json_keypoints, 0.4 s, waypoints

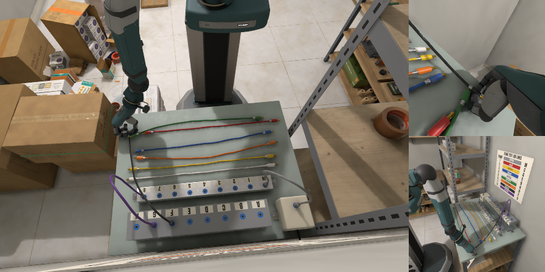R 474 -355 -5, 30 10 -95, 41 -91 4, 1, tips 18 34 105, 19 57 107, 6 43 71. Base. Camera 884 -10 827, -44 -3 -90, -1 100 -3
{"arm": {"points": [437.8, -367.2, 108.7, 470.0, -346.0, -5.4, 478.7, -365.0, -4.6], "thumb": [18.3, 34.2, 104.9], "index": [18.5, 56.7, 107.3], "middle": [6.3, 43.5, 71.0]}, "base": [0.0, 0.0, 0.000]}

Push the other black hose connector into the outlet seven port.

{"arm": {"points": [438.3, -368.6, 109.7, 470.9, -347.7, -4.3, 479.2, -365.8, -3.5], "thumb": [19.3, 44.5, 101.0], "index": [21.4, 44.7, 101.4], "middle": [6.3, 43.6, 66.0]}}
